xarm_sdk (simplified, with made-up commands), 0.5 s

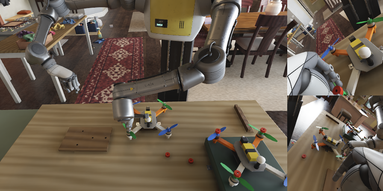R 493 -398 1038, 0 0 -100, -13 99 0, 14, tips 15 29 134, 16 73 136, 7 47 80, -10 44 71. L 513 -82 906, 1 -2 -100, 87 49 0, 13, tips 16 -34 134, 26 -62 136, 7 -63 135, -11 -47 60. Base. Camera 1029 220 1532, -74 -31 -59, -37 93 -3
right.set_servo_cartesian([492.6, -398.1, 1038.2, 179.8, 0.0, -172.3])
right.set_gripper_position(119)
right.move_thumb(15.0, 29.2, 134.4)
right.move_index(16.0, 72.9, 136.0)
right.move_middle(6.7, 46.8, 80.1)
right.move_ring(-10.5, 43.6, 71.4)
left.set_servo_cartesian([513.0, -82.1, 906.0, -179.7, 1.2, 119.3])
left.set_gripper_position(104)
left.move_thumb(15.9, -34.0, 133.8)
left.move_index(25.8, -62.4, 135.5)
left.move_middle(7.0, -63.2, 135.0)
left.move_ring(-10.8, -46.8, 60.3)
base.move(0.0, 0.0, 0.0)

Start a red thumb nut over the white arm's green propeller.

right.set_servo_cartesian([492.4, -399.2, 1037.9, 179.7, 0.0, -172.3])
right.set_gripper_position(117)
right.move_thumb(14.6, 29.4, 134.3)
right.move_index(15.8, 72.5, 135.9)
right.move_middle(7.0, 46.8, 80.0)
right.move_ring(-10.5, 43.6, 71.5)
left.set_servo_cartesian([512.3, -83.7, 906.6, -179.7, 0.8, 59.1])
left.set_gripper_position(4)
left.move_thumb(15.9, -53.3, 127.6)
left.move_index(23.7, -52.9, 132.2)
left.move_middle(5.8, -53.7, 131.0)
